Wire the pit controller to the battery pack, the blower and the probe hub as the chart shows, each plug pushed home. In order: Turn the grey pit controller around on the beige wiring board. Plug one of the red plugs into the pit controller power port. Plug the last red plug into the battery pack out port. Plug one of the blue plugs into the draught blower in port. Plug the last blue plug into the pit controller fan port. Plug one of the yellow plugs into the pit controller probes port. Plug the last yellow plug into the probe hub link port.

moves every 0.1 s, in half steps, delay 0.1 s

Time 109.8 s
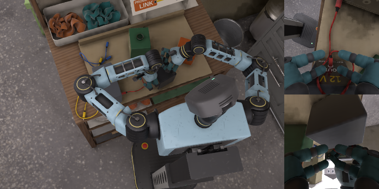C571 R544817398436576490514498401011t518486609i519514609m481514609r481486609e650796386 L525831381491599494443500582023t519519609i519481609m481481609r481519609e461782352

R494494508483520496500 L490418510502494501500e493438507
R488488518467542495500 L474416524503486499500e488432497
R480482530448564494500 L449438550503474499500e480446486
R472480537438578491500 L430466571504466498500
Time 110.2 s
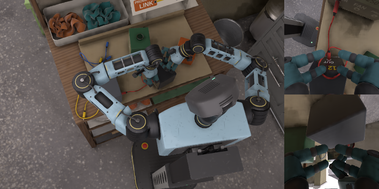C571 R543817400437577490503490401011t518486609i519514609m481514609r481486609e649795386 L523820383491599495441499581023t519519609i519480609m481481609r481519609e460774352

R472480541432584490500 L415488585505458496500
R471476543430588489500 L412494590507456497500
R472476541429588490500 L409498590507456497500
R473476540429588490500 L412500590507456497500
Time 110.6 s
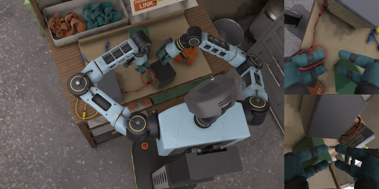C571 R538813408437577490452452427011t518486609i519514609m481514609r481486609e640795389 L508815399495600496422499563023t519519609i519480609m481481609r481519609e456770348

R475478541429588490500 L412500590507456497500
R473478542429588490500 L411500591506454499500
R473476542431590491500e457476509 L411500591507456500500
R472478541431590491500 L412500590507456500500
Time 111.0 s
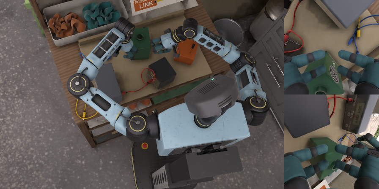C571 R533809415437577491426437477011t518486609i519514609m481514609r481486609e634793391 L495815413498600497410500543023t519519609i519480609m481481609r481519609e457770349

R473476542431588491500 L414506587507456500500
R475478541431588491500 L420518581506460499500
R475476541431588491500 L439540565506468499500
R473476542431590491500 L461560543504478501500
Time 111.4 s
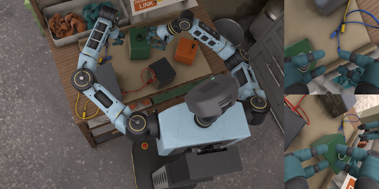C571 R528806422437577491428446543011t518486609i519514609m481514609r481486609e626789392 L480816428500600498402500519023t519519609i519480609m481481609r481519609e462769354

R473476542431590491500 L481574521
R473476540432586492500 L493578507
R477480533441576494500 L500576500
R483484525453562494500 L504568498
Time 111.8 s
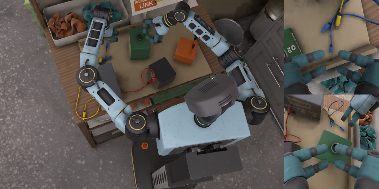C571 R523802430437577492462478590011t518486609i519514609m481514609r481486609e617784392 L474827434501600500400501509023t519519609i519480609m481481609r481519609e465773358

R491488516471540497500 L504544498
L504522498
hold
hold
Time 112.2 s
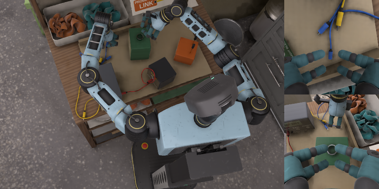C571 R520800434437577492489500599011t518486609i519514609m481514609r481486609e613781392 L474836434500600500400500509023t519519609i519480609m481481609r481519609e465777358

hold
hold
hold
R504500498 L502496497
R507498497
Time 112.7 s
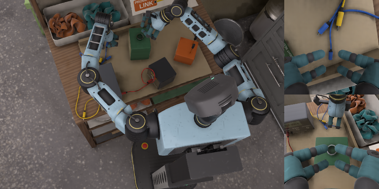C571 R520800434437577493489500599011t518486609i519514609m481514609r481486609e613781392 L474837434500600500400500509023t519519609i519480609m481481609r481519609e465777357

R507498497 L505496496
hold
hold
L501498498
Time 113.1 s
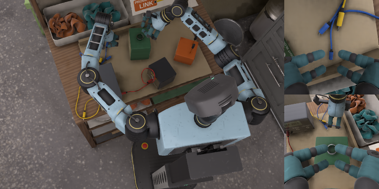C571 R521800434437577493489500599011t518486609i519514609m481514609r481486609e613781392 L474836434500600500400500509023t519519609i519480609m481481609r481519609e465777357

hold
L501512496500504500500
L501536491500510500500
L502558489500512500500
L501564491
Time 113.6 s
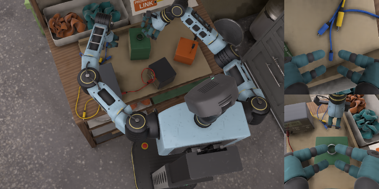C571 R521800434437577493489500599011t518486609i519514609m481514609r481486609e613781392 L474839434500600500401500511023t519519609i519480609m481481609r481519609e465778357

L503558495
L502542497
L504526498
hold
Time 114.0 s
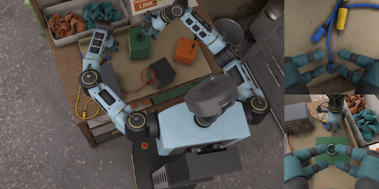C571 R521800434437577493489500599011t518486609i519514609m481514609r481486609e613781392 L474850433500600500401500515023t519519609i519480609m481481609r481519609e466782357

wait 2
L502502497
L502504497
L502506497
Lm500499500
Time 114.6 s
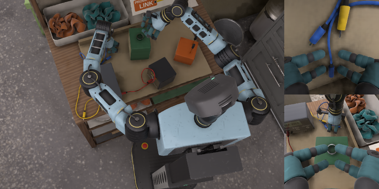C571 R521800434437577493489500599011t518486609i519514609m481514609r481486609e613781392 L474851433500600500401500515022t519519609i519481609m481481609r481519609e467782357

Lt500501501
L502504497500502500500r500501501
Li500499501m500499501
hold
Lt500496501i500504501m500504501r500496501
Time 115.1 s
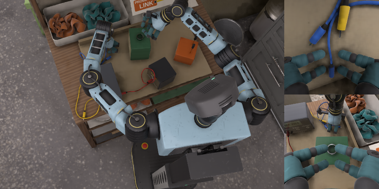C571 R521800434437577493489500599011t518486609i519514609m481514609r481486609e613781392 L474851433500600500401500516022t519519609i519481608m481481609r481519609e467782357

hold
Lt500495500i500504500m500505500r500495500
Lt500495500i500505500m500505500r500495500
Lt500495500i500505500m500505500r500495500
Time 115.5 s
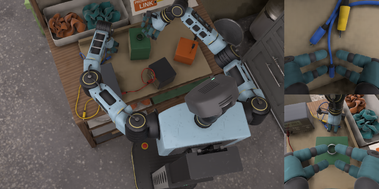C571 R521800434437577493489500599011t518486609i519514609m481514609r481486609e613781392 L474851433500600500401500516013t519514608i519485608m481485609r481515609e467782357

Lt500496501m500505501
Lt500496501i500504501m500499501r500501501
Lt500496501i500504501
Lt500495500i500505500
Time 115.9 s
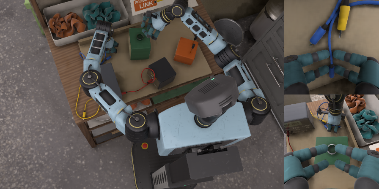C571 R521800434437577493489500599011t518486609i519514609m481514609r481486609e613781392 L474851433500600501401500516004t519509609i519489609m481488609r481513609e467782357

Lt500495500i500505500
Lt500499500i500501500m500501500r500499500
Lt500498498i500504498m500504498r500496498
L501506498t500497497i500506496m500507496r500493496
Lt500496497
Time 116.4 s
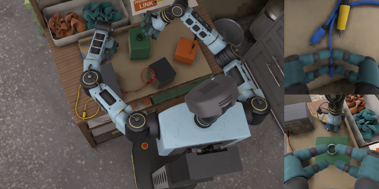C571 R521800434437577493489500599011t518486609i519514609m481514609r481486609e613781392 L474851433500600500401500516001t519507609i519490609m481487609r481513609e467782357

hold
hold
L501496498i500506497
L501486498
